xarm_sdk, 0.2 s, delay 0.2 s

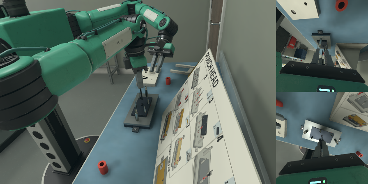R 531 -54 132, 1 0 -100, 48 -88 1, 4. L 560 94 121, -23 -68 -69, 95 -31 -1, 18. Base. Camera 708 -582 454, -29 79 -54, 96 26 -13
right.set_servo_cartesian([530.9, -53.6, 132.5, 179.6, -0.2, 28.7])
right.set_gripper_position(33)
left.set_servo_cartesian([560.3, 93.7, 121.1, -179.3, 46.0, 72.6])
left.set_gripper_position(142)
base.move(0.0, 0.0, 0.0)

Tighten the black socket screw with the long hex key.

right.set_servo_cartesian([528.5, -52.9, 115.4, 179.6, -0.1, 28.2])
right.set_gripper_position(0)
left.set_servo_cartesian([560.5, 93.6, 121.0, -179.4, 45.9, 72.5])
